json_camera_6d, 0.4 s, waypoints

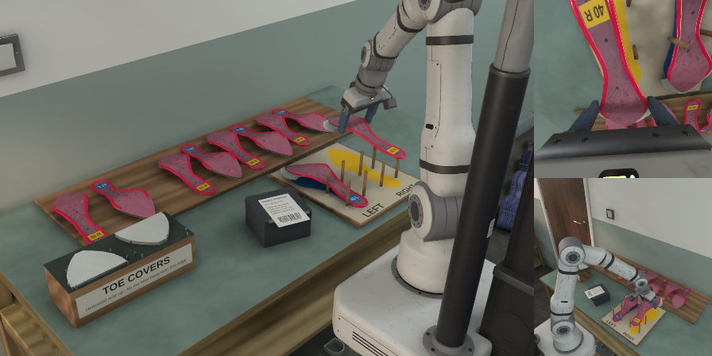R 235 -145 1602, -14 65 74, -82 34 -46, 84. Base. Camera 833, 1 -86 -51
{"arm": {"position": [0.235, -0.145, 1.602], "rotation": [0.554, 0.674, -0.489, -0.821, 0.344, -0.455], "gripper": 0.084}, "base": [0.000, 0.000, 0.000]}

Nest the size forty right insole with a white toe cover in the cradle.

{"arm": {"position": [0.233, -0.115, 1.621], "rotation": [0.511, 0.670, -0.538, -0.853, 0.319, -0.413], "gripper": 0.083}, "base": [0.000, 0.000, 0.000]}
